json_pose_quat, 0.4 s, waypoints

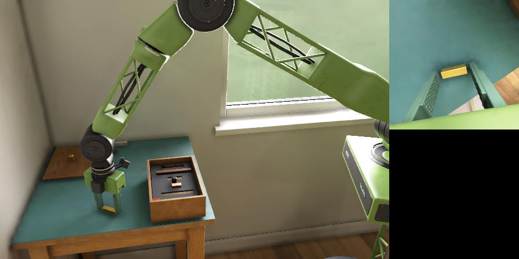R 916 238 13, 0 0 -100, -99 17 0, 56. Base. Camera 494 939 681, 19 -87 -45, -98 -21 0
{"arm": {"position": [0.916, 0.238, 0.013], "rotation": [0.001, -0.645, 0.764, -0.002], "gripper": 0.056}, "base": [0.000, 0.000, 0.000]}

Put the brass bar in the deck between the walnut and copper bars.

{"arm": {"position": [0.916, 0.237, 0.010], "rotation": [-0.003, -0.645, 0.764, 0.000], "gripper": 0.035}}
